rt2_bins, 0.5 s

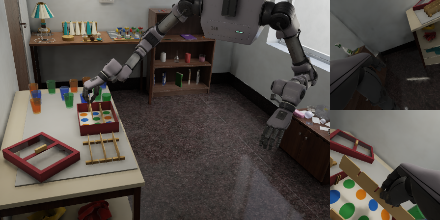R 379 -610 135, 15 -9 -98, 79 -59 18, 0, tips 15 42 123, 21 54 125, 5 52 125, -12 43 55, -28 41 51. L 349 319 193, 0 0 -100, -96 28 0, 96, tips 15 12 123, 26 -105 124, 5 -106 125, -16 -106 122, -40 -102 103. Base. Camera 1550 393 862, -81 -38 -45, -45 89 6

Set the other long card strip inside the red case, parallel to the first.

0 125 125 124 128 127 128 255 128 128 128 128 128 128 128 128 128 128 128 128 128 128 128 128 128 128 128 128 128 0 128 128 128 128 128 128 128 128 128 128 128 128 128 128 128 128 128 128
